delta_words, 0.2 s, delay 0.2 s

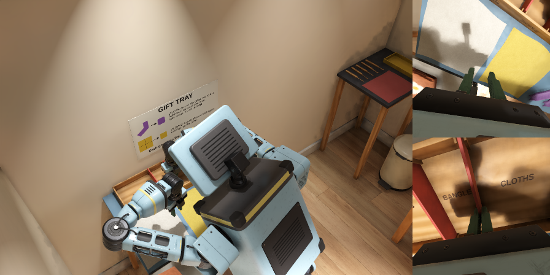R -204 1586 1201, 1 100 0, 82 -1 57, 4. L -173 1481 933, 0 100 0, 65 0 76, 32. Base. Camera 1623, -2 73 68, 100 3 0

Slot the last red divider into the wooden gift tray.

R right 0 open 18 L right 9 down 2 away 11 cw 2 B500500500
